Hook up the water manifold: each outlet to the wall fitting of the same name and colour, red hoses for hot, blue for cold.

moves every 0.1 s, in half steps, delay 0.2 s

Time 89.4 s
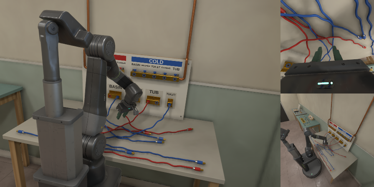C520 R478653546466587536427500431036e462535471

R386524437500454502500
R394526443500456502500
R405526450500458502500
R426526465500468500500
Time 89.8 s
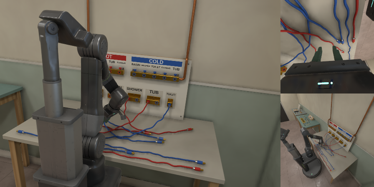C520 R453658532455586525452501412036e456533465

R447526479500480500500
R459530489500488502500
R468534496500492502500
R478530499
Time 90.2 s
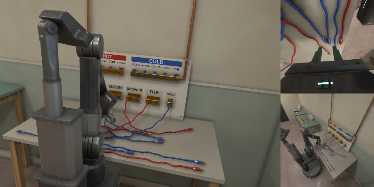C520 R436664524451586514475501403036e454534467

R486522501
R492512501
R496506500
hold
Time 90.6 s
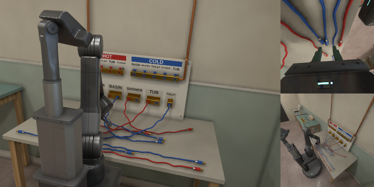C520 R431670523450586512478501402036e452535476

hold
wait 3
R504500500
hold
hold
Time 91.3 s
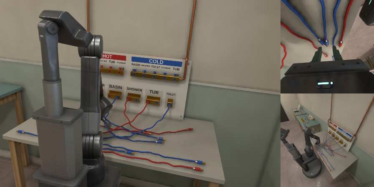C520 R430671523450586512478501402036e452536477

hold
R510496497500506502500
R524490496502514504500
R546482497502524502500
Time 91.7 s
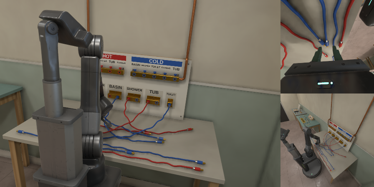C520 R431671523450586512478501402036e452536477

R566476500500536500500
R584468503500548500500
R600462502500556500500
R606460501500560500500
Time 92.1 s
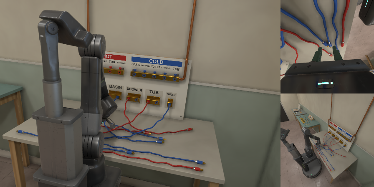C520 R440668523451585522461501408036e455534470

R608462501500560498500
R608462503498562498500
R608462501498562498500
R608464499500562498500
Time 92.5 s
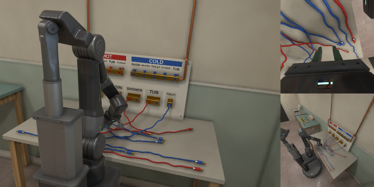C520 R463659523465585540426501433036e455533454

R608466499500562498500
R608466499500562500500
R608468497500562500500
R608470493498562498500
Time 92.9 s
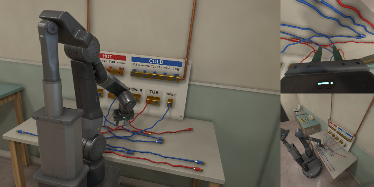C520 R486651523487585551404501474036e450533447

R606472491498562498500
R606476489500562498500
R605482485500562498500
R603490479500562500500
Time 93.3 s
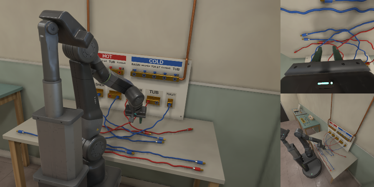C520 R509645522510585551402500519036e449533447

R603498473500562500500
R602508469500562498500
R600516466500562498500
R596522460500562498500
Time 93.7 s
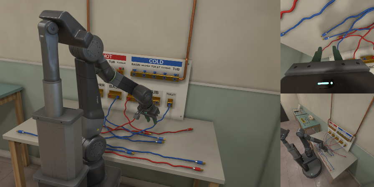C520 R532642517531586541421500561036e454533453

R595530454500560498500
R593538450500560500500
R593542448500560500500
R591544446498558498500
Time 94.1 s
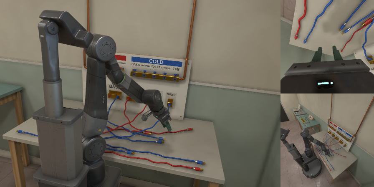C520 R553647508546586523456500590036e466534463

R585546449498556498500
R573540455500546498500
R560532466500536498500
R545530475500526498500
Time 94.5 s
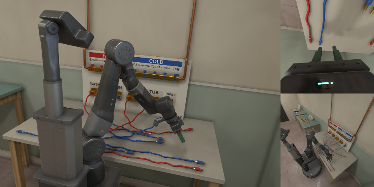C520 R572657496551586500498501600036e485539473

R535530482500518500500
R529532486500512500500
R525534490
R518530495500502498500
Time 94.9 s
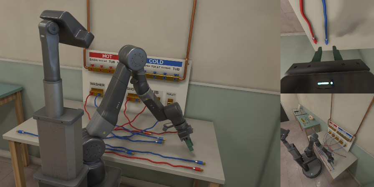C520 R583664490550586490519501598036e498545476

R512520495
R506510498
R502504500500500500500
hold
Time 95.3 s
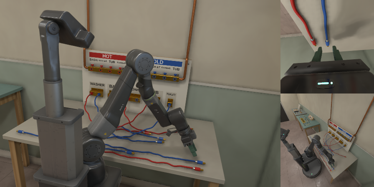C520 R588671488550586488522501597036e505549478

hold
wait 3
R496498498
hold
R496498498
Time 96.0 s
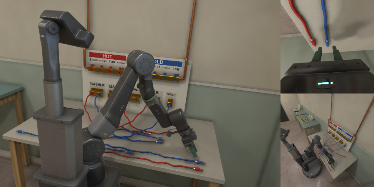C520 R588671488550586488522501597036e506550478

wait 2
R502504500
R506512498
R514524497502500502500
R520532495
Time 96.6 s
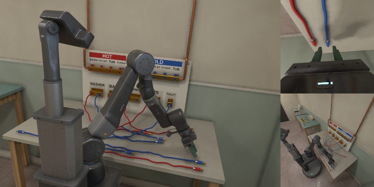C520 R588672488550586488522501597036e506550478

R522536495500500502500
R520534495
R514526497
R508516497502500500464
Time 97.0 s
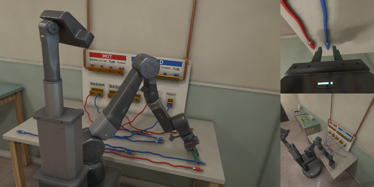C520 R593678487549586489522500597036e513554479

R504508498
hold
R498500500
hold
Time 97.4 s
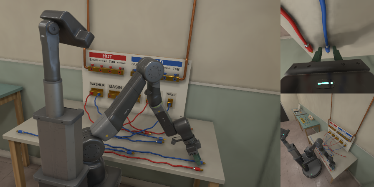C520 R595683487549587489522500597036e517557479

hold
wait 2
R500490496498500498500
R502478494498500496500
R504456496
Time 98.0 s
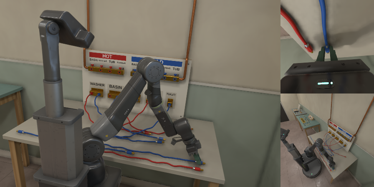C520 R595683487549587489522500597016e517557479

R502436504500498498500
R488418529500494500500
R473412556498490500500
R455430583498488500500
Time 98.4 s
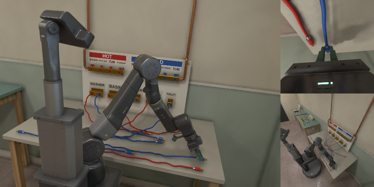C520 R596674486550586489522500598016e511553478

R444452600500486500500
R439462608500484500500
R437466608500480502500
R437468608502476502500
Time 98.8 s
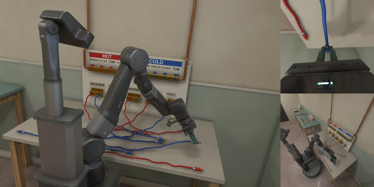C520 R588659503551585493513501599016e497546481

R437470608502474500500
R435474610500472500500
R435476612500468500500
R435478612502462500500
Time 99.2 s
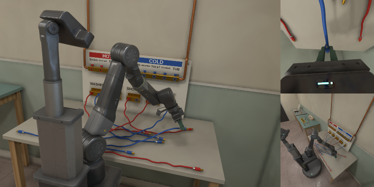C520 R574652527552586502496501600016e487543486

R435480612502458502500
R435484614500456502500
R435488614500454500500
R433490614500450500500
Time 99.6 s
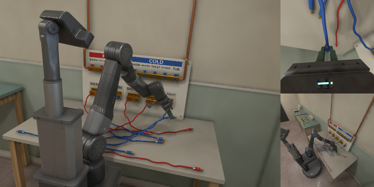C520 R560648552549586516469501595016e479543490

R435492612502446502500
R444502604502444502500
R456510589500442500500
R470518568500444500500
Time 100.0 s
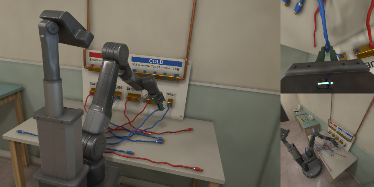C520 R546646577540586532436501577016e476545497

R483520549502448500500
R492520537502456500500
R496516532500464500500
R500512536500474500500
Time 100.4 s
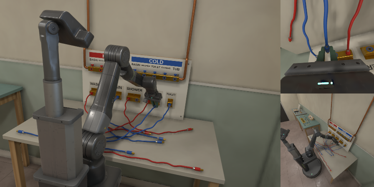C520 R539650594524586546411501545016e478549504

R505506540500482500500
R506502532500488500500
R503498520500494500500
R503496510
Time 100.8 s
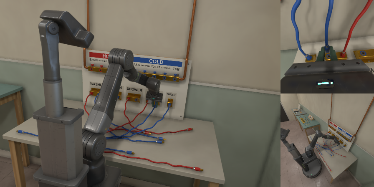C520 R539653602514586550403500525016e482554510

R500498506500498500500
hold
R500498500
hold
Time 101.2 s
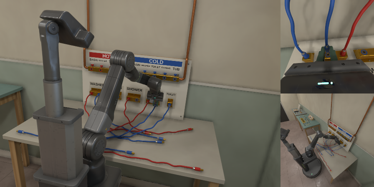C520 R540653605512586550403500522016e483556512

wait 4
R500496498
hold
hold
hold
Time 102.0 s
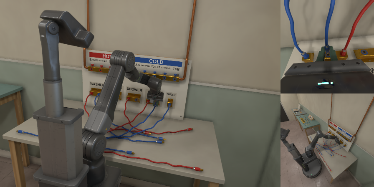C520 R540653606512586550402500522016e484556512

R498498500
R500498504498500500500
R501498508496500500500
R501498510496498500500
R501498510496498500500
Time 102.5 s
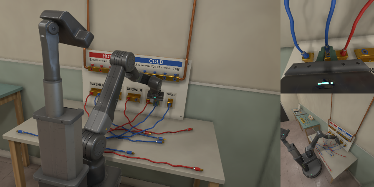C520 R540653606511586549403500522016e484556513

R501498508496498500500
R501498508
R501496510
R501496510
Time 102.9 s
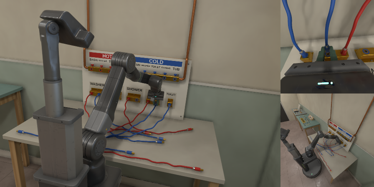C520 R541653609511588547402501521016e484558515

R501498508
R501498508
R501498508
R501498510500500500500
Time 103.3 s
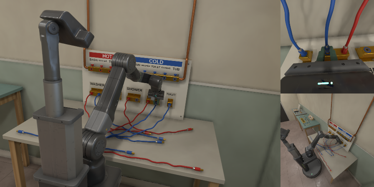C520 R541652611510588547402501521016e485559516

R501498512500500500500
R503498514500500500500
R503498518
R503498518
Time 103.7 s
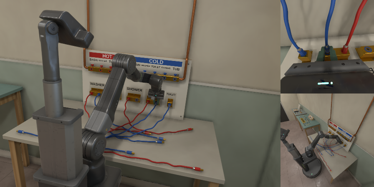C520 R541652612510589545402500521016e485561518

R503498518502500498500
R503498522502500498500
R506498526
R506496530
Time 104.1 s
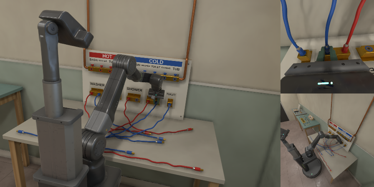C520 R542652613510590543402500521016e486562520

R506496534506500498500
R508496536
R500502504500500500500
hold
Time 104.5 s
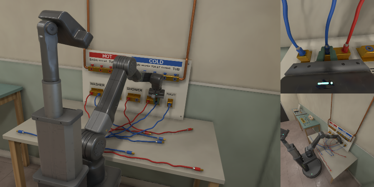C520 R542653614509591540402500521016e486564521

hold
hold
hold
hold
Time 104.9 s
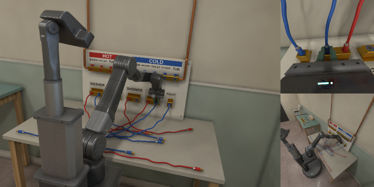C520 R542653614509591540402500521016e486564521

R498502498502500500500
R498502496
hold
hold
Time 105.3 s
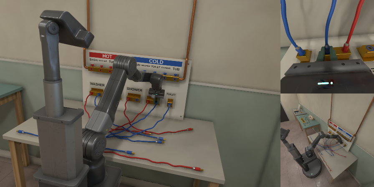C520 R542653614509591541402500521016e486564521

R498498496500500500520
R498496498
hold
R500492496
R497484492500502500500
R495474484500506500500
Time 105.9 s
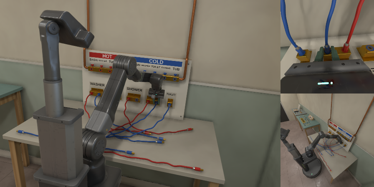C520 R542653614509590542402500521034e486563521

R490458469500514500500
R483448451498522500500
R467460424498532500500
R454484401498542500500
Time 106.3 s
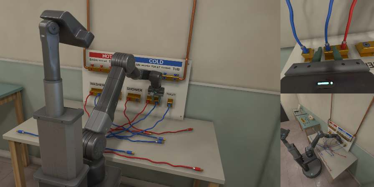C520 R541646610512590541404500529036e484559517

R447504389498546500500
R445516385498546502500
R445522385498548502500
R445522385498548502500
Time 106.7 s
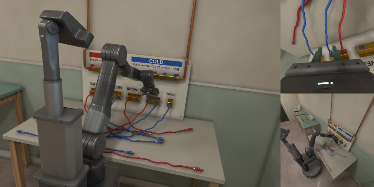C520 R531643588524591534418500557036e474547502

R443524385498548502500
R443524383498548502500
R445522383498548502500
R445522383498548502500
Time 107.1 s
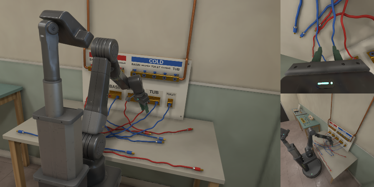C520 R519649563533592523443500582036e465539488

R445524383498550504500
R445524383498550504500
R445524383500550504500
R445524383500548502500
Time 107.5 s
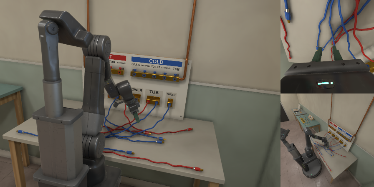C520 R507654538537592509476500597036e459535475

R449522389498546504500
R454522401498542504500
R467526422500534502500
R480530443500526502500
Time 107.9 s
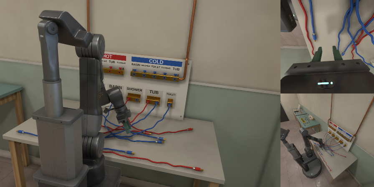C520 R495659513537593496510500599036e455533463

R494536464500516502500
R503538478498508502500
R507532490
R508524496500502500500
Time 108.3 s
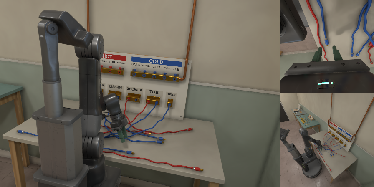C520 R492666502535593491526499596036e454533461

R504514498
R502506500
hold
R500500500
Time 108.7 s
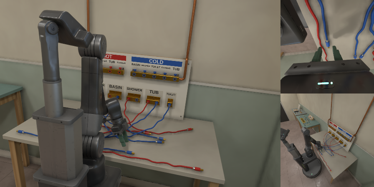C520 R493670501535593490528500596036e456534469

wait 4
R500500502
hold
hold
hold
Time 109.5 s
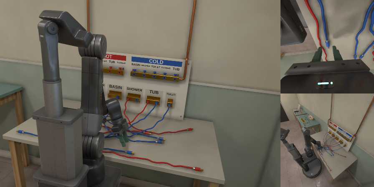C520 R493670501535593490528500596036e456534470

R502506500500498500500
R506512500
R510520497500496500500
R512526497500494502497
R512528499500492502500
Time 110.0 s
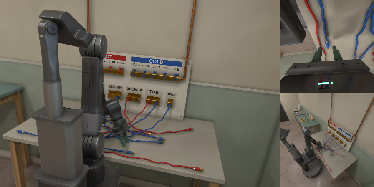C520 R494672501535593490527500596036e456535472

R512528497500494500500
R512526497
R510524497
R506518498502498500500
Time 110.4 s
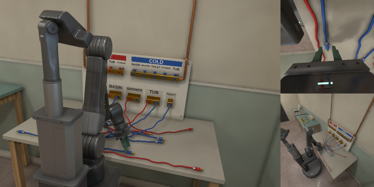C520 R496678501535593492522500597033e460537481

R504514498
R504508498500500500500
R502506500500500500467
hold
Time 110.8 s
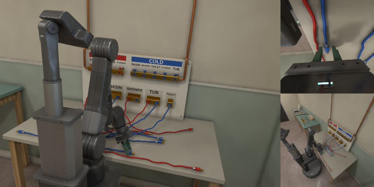C520 R498682500535593493521500598033e466539488

hold
hold
hold
hold
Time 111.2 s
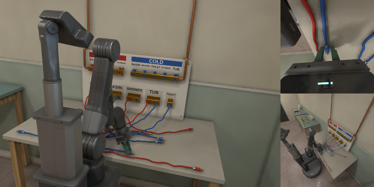C520 R498683500535593493521500598017e467540489

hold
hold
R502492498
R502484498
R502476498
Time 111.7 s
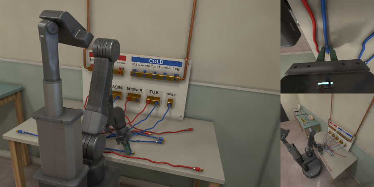C520 R498683500535593493521500598016e467540489

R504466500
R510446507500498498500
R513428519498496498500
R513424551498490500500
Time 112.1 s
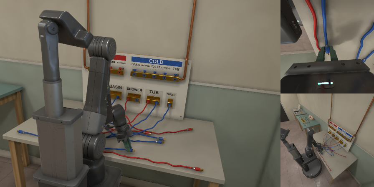C520 R499678500535594493521499598018e462537481

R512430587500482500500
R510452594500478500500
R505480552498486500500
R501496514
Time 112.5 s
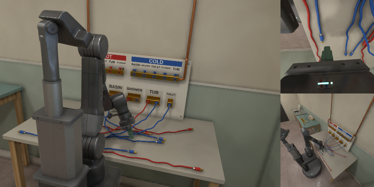C520 R502662511535593496513499599000e457534466

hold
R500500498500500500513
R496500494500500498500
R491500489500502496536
